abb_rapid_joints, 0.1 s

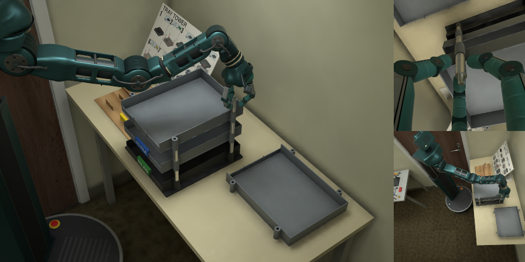R joints -16 64 55 -15 -83 -159, 689 149 285, -2 0 -100, -99 14 2, 25, tips 0 -21 152, 18 10 152, -18 10 152. Torso joints 684. Base. Camera 695 -1142 1363, -7 73 -68, 100 10 0
MoveAbsJ [-16.3,63.9,55.5,-15.2,-83.4,-158.6], vmax, fine, tool0;
g_MoveTo 24.8;
Set_thumb [0.0,-20.6,152.0];
Set_index [18.0,10.4,152.2];
Set_middle [-18.0,10.4,152.1];
Set_torso [684.0];
Set_base [0.0,0.0,0.0];

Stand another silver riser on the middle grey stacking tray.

MoveAbsJ [-16.5,65.5,56.1,-15.3,-85.7,-159.0], vmax, fine, tool0;
g_MoveTo 27.8;
Set_thumb [0.0,-22.6,152.0];
Set_index [19.0,11.4,152.2];
Set_middle [-18.1,10.6,152.1];
Set_base [-0.1,0.0,0.0];
